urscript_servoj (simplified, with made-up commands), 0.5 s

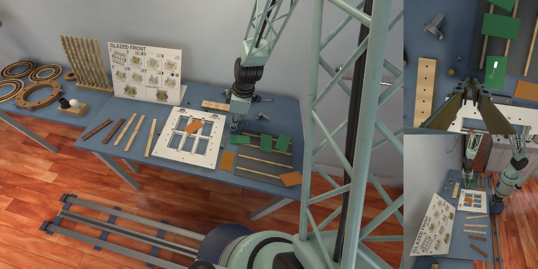R joints -18 39 126 0 14 108, 606 191 885, 0 0 -100, -100 0 0, 9. Torso joints 164. Base. Camera 49 227 1581, 55 13 -82, 24 -97 0
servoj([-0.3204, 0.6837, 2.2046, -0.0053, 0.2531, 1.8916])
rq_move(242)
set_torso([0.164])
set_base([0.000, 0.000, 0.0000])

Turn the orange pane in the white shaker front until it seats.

servoj([-0.3207, 0.6837, 2.2046, -0.0062, 0.2524, 1.8925])
rq_move(204)
